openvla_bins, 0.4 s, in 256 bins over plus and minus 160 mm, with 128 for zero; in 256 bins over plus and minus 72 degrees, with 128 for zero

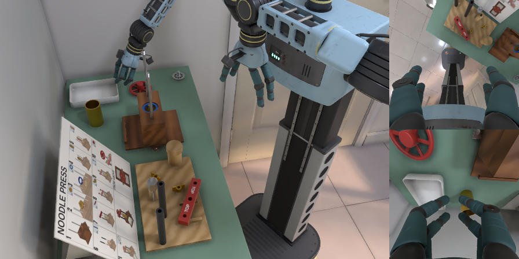R -291 -201 1510, -45 71 55, 28 69 -67, 15, tips 18 -16 131, 19 16 131, -19 16 131, -19 -16 131. L 132 -111 977, 0 71 71, -66 -53 53, 112, tips 19 66 131, 19 -66 131, -19 -66 131, -19 66 131. Base. Camera 1083, 1 -71 -71

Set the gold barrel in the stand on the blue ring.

128 128 128 128 128 128 35 128 128 128 128 128 128 128 128 128 128 128 128 129 128 128 128 128 128 255 128 128 128 128 128 128 128 128 128 128 128 128 186 108 133
